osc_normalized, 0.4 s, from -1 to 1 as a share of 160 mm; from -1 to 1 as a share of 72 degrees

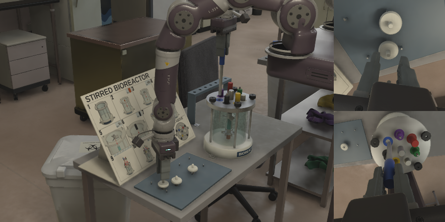R 369 54 383, 0 0 -100, 6 -100 0, 17. L 333 411 71, 1 0 -100, -86 51 0, 29. Base. Camera -426 1274 782, 60 -69 -40, -76 -65 0

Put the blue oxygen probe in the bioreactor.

[-0.001, 0.004, -0.034, 0.000, 0.000, 0.000, 0.99, 0.002, 0.000, -0.001, 0.000, 0.000, 0.000, 0.38, 0.000, 0.000, 0.000]
